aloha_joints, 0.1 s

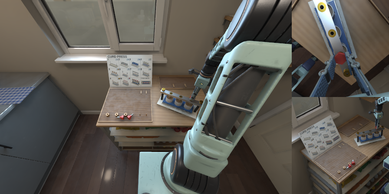R joints 18 22 -9 107 5 51 -87, 448 -192 1050, 0 0 -100, 85 -52 0, 30. Torso joints 428. Base. Camera -1 136 1561, 65 0 -76, 1 -100 0
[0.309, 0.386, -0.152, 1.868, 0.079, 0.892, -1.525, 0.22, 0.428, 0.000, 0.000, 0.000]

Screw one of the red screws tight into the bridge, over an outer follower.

[0.234, 0.388, -0.243, 1.873, 0.122, 0.891, -1.091, 0.15, 0.428, 0.000, 0.000, 0.000]
